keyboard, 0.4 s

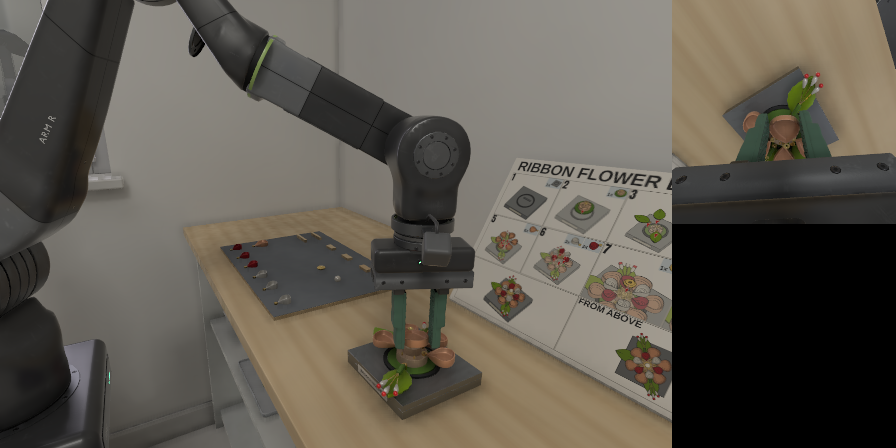R 96 261 424, 0 100 1, -100 0 -3, 32. Base. Camera 346, 0 27 96, 100 1 0

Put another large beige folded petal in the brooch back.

> d4 f19 s7 e1 x2
